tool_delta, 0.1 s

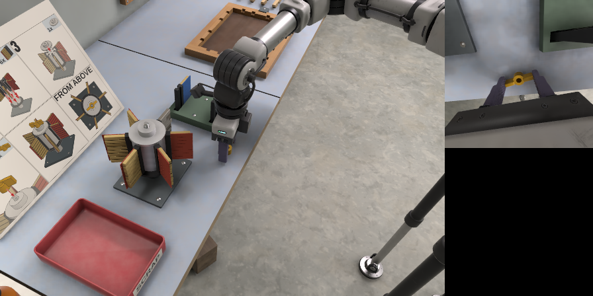R 40 639 575, -1 100 0, 31 0 95, 55. Camera 654, 3 74 67, 100 -4 0

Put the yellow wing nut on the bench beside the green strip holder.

R500500501500500500515
